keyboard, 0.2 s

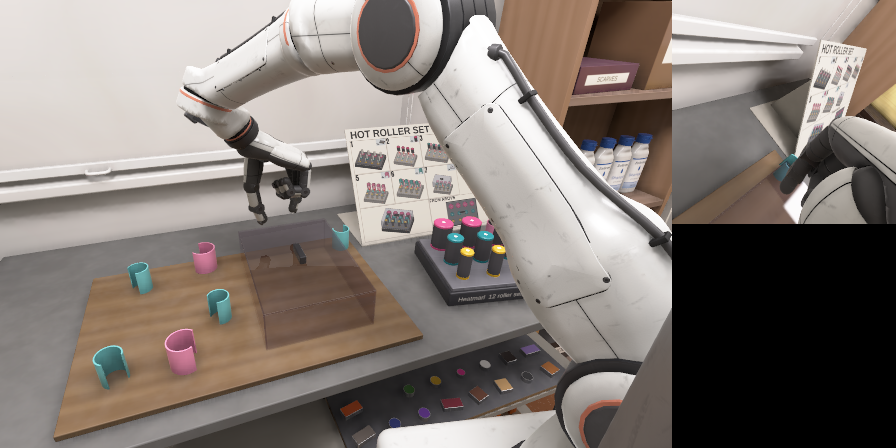R -118 386 777, 1 100 -1, 74 0 68, 36, tips 21 27 177, 21 106 178, 9 62 105, -14 58 94, -30 56 85. Base. Camera 540, 1 47 88, 100 -2 0

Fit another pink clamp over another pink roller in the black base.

> a57 s7 q8 x1
